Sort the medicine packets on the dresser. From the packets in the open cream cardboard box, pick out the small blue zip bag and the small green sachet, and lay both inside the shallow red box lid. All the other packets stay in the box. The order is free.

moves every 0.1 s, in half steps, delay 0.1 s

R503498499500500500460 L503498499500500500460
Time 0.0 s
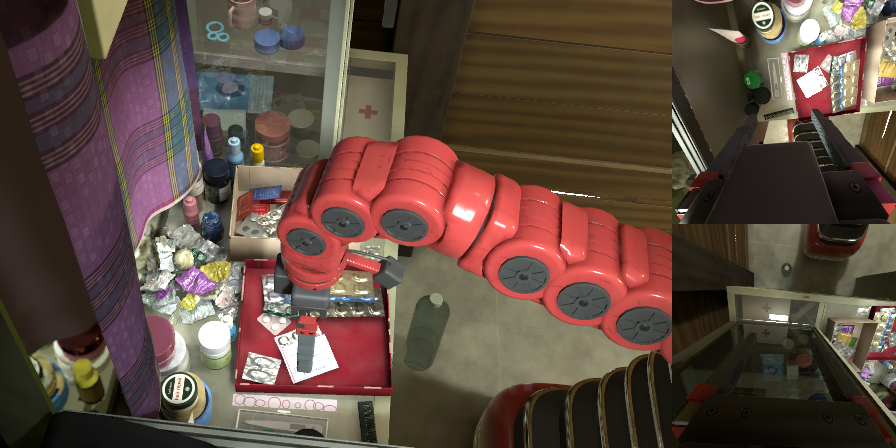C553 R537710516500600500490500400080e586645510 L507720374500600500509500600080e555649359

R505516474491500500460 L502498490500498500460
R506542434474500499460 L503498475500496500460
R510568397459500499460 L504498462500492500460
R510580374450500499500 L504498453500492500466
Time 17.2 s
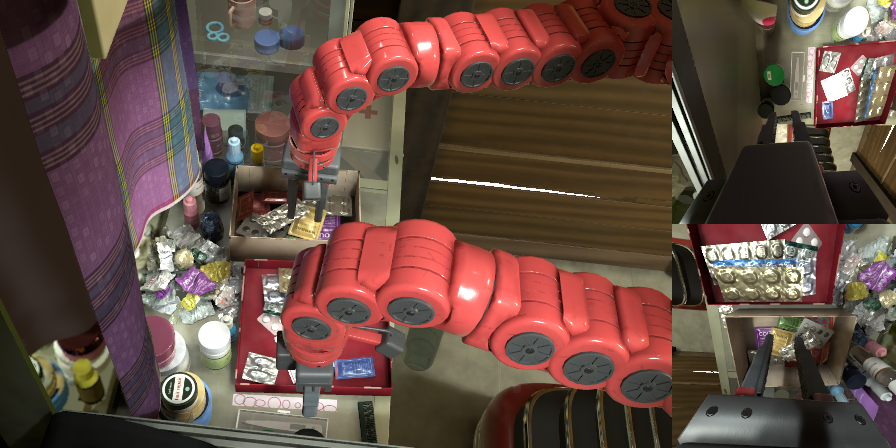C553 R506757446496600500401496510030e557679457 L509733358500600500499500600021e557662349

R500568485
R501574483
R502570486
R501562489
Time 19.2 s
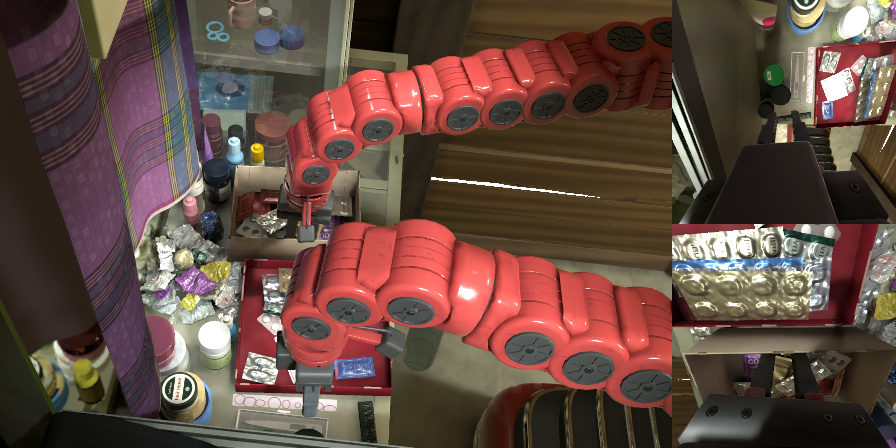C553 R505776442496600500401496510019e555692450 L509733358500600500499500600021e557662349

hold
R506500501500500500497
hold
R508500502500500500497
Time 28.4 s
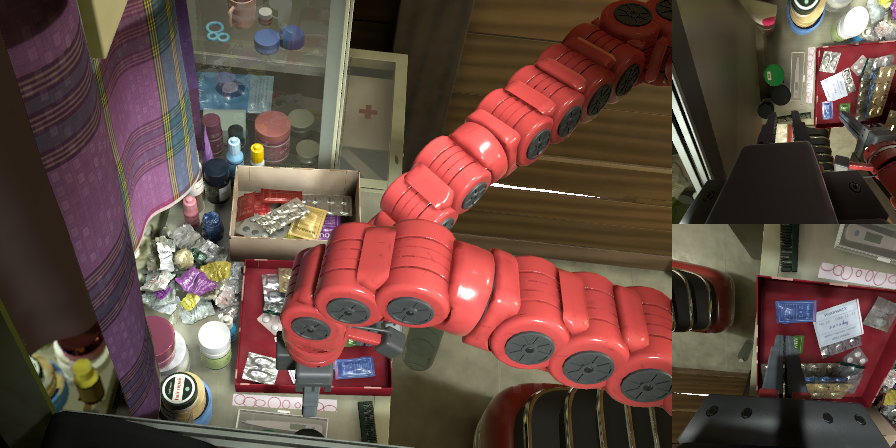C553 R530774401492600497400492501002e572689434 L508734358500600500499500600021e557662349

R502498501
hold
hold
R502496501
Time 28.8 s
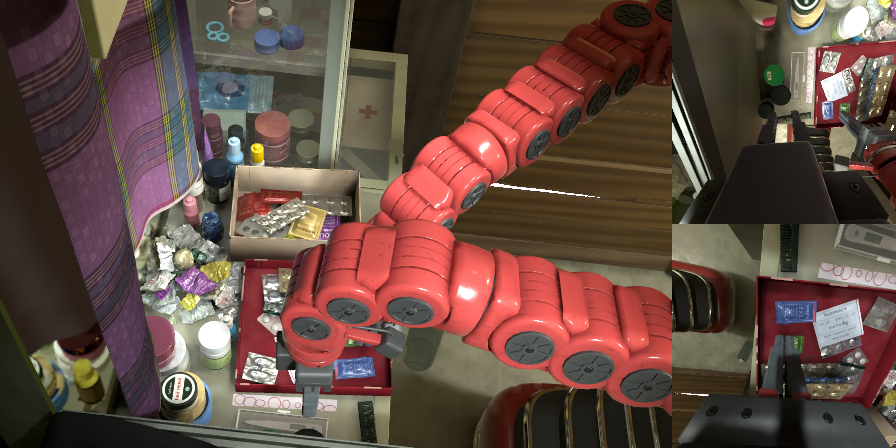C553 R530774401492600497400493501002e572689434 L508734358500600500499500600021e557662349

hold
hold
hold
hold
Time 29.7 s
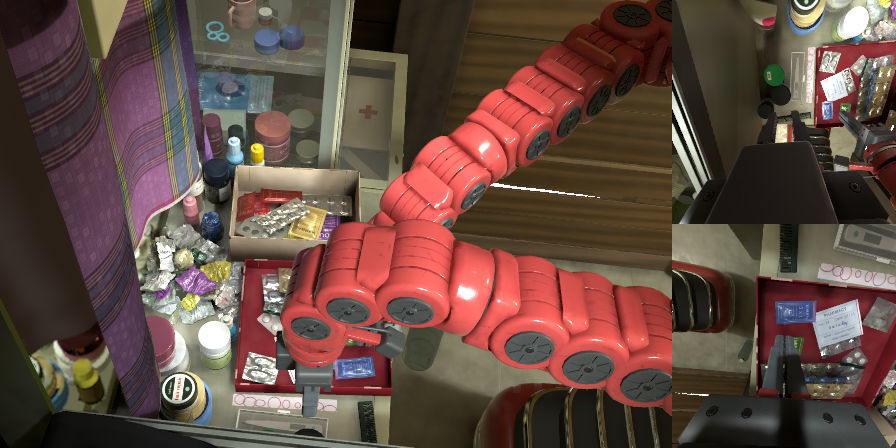C553 R530774401493600497400493501002e572689434 L508734358500600500499500600021e557662349

hold
hold
hold
hold
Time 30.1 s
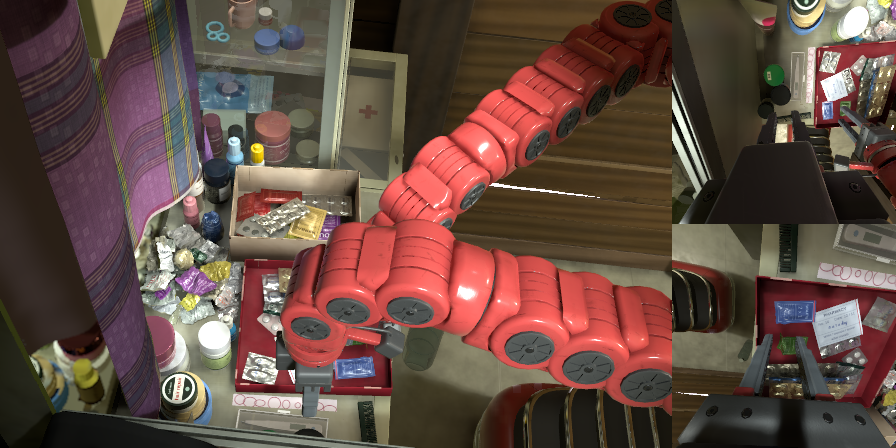C553 R530774401493600497400493501033e571689434 L508734358500600500499500600021e557662349

Re505520498
R503498499e509534495
R503498499e515546491
Re517544488
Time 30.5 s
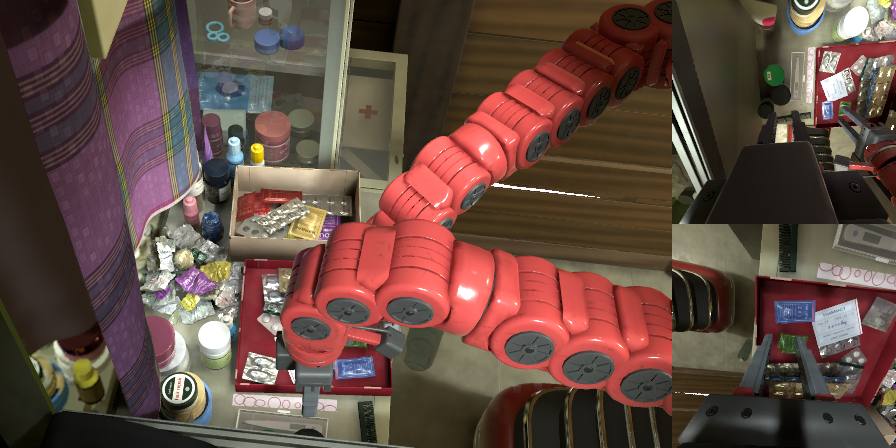C553 R530774401493600497400493501033e572691434 L508734358500600500499500600021e557662349

Re516542483
Re516538481
Re516540474
Re517536473
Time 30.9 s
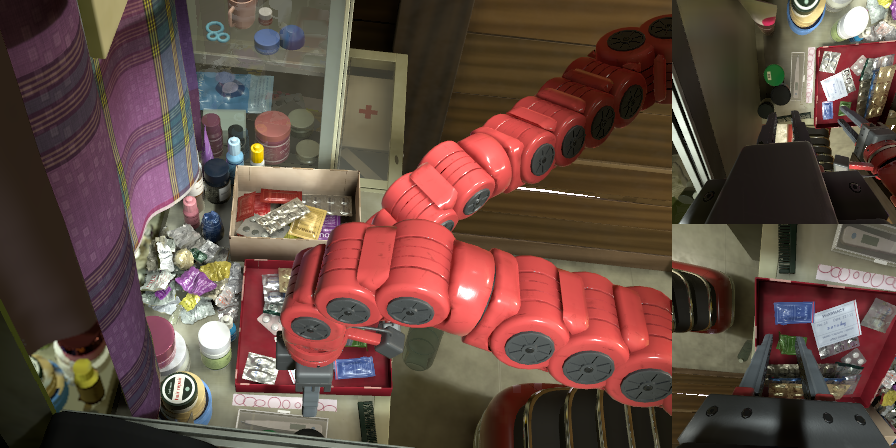C553 R530774401493600497400493501033e575698432 L508733358500600500499500600021e557662349

Re518534471
Re516530470
Re515532467
R503478503
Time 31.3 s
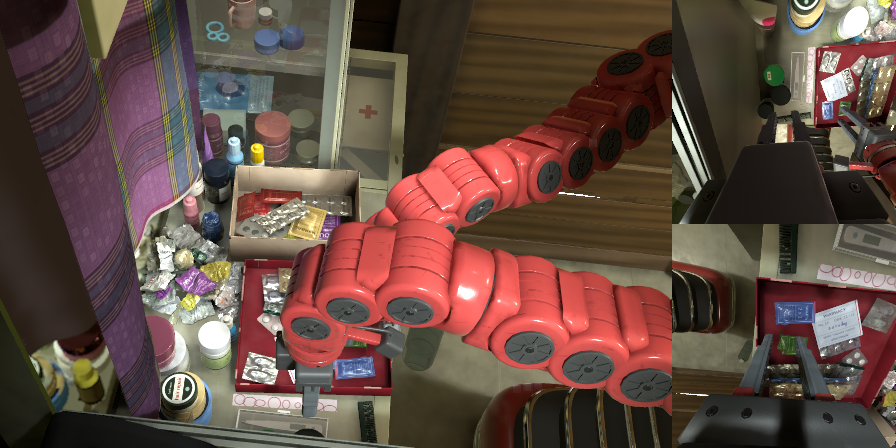C553 R530774401493600497400493501033e578703427 L508734358500600500499500600021e557662349

R507450503e509494476
R506414505e505474474
R507386503e501452478
R505376503e487428500
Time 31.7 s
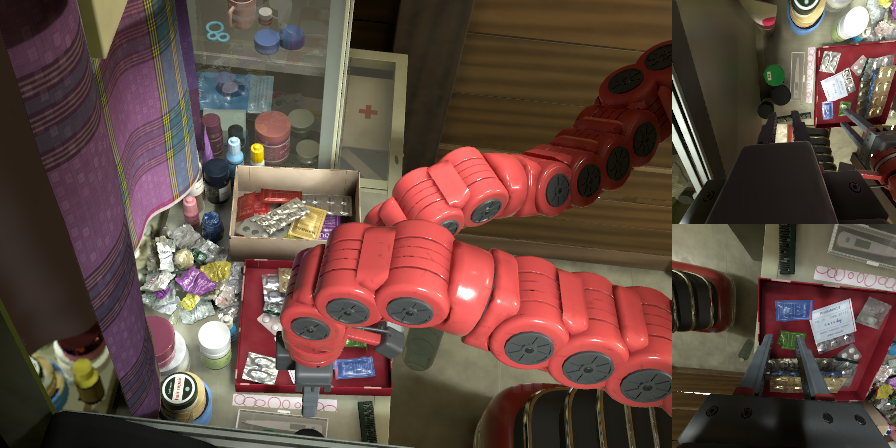C553 R530768401493600497400493501033e581704423 L508734358500600500499500600021e557662349

R504378500e475408530
R505396504e468406549
R504414506e468416549
R504438506e473438538
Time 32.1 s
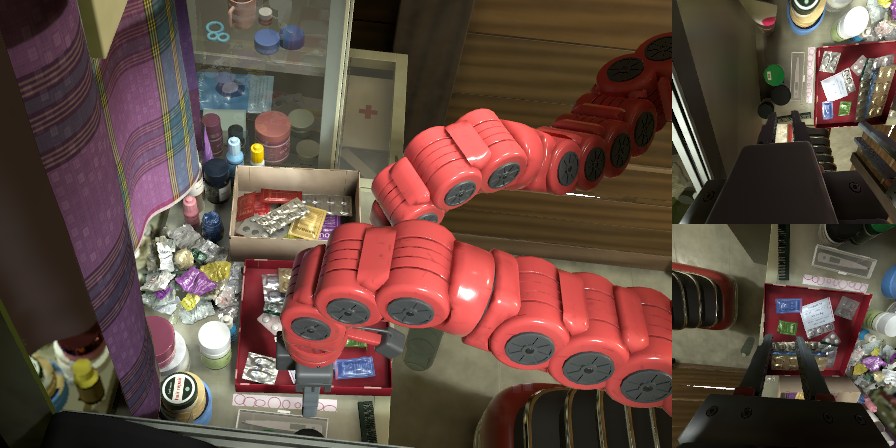C553 R530749401492600497400492501033e579691424 L508734358500600500499500600021e557662350

Re480464524
hold
R504496502
hold
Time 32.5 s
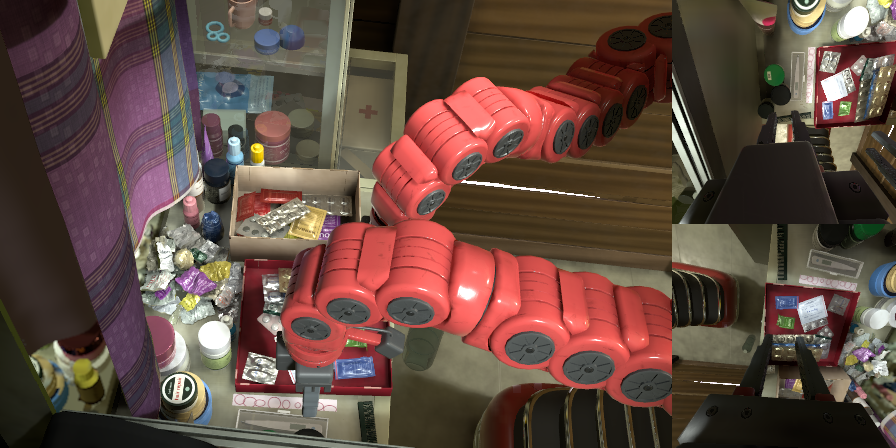C553 R530741401492600497400492501033e576683429 L508734358500600500499500600021e557662349

hold
hold
R504498502
hold
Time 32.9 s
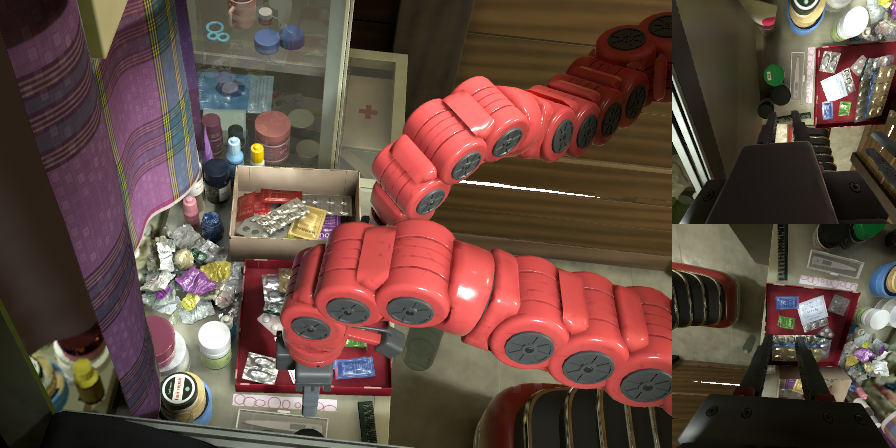C553 R530741401493600497400493501033e576683429 L508734358500600500499500600021e557662349

hold
hold
hold
hold
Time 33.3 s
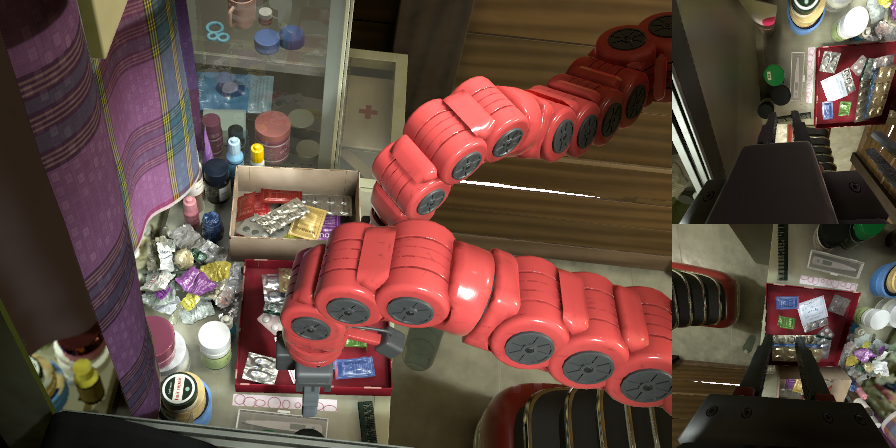C553 R530742401493600497400493501033e576683429 L508734358500600500499500600021e557662349

done
